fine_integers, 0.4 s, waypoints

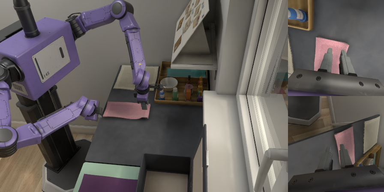R 330 9 866, -21 57 -79, -28 74 61, 22. L 501 181 844, -6 16 -99, 34 -92 -17, 22. Base. Camera 1075 -710 1829, -41 63 -66, 87 49 -7
32983,941,86612,5099,-28295,-9647,2235,50065,18094,84379,-29302,-5252,435,2226,0,0,0

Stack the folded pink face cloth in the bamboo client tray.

33405,-321,87986,5170,-28515,-9056,2235,49265,20305,84194,-30864,-5526,47,2226,2,0,-2
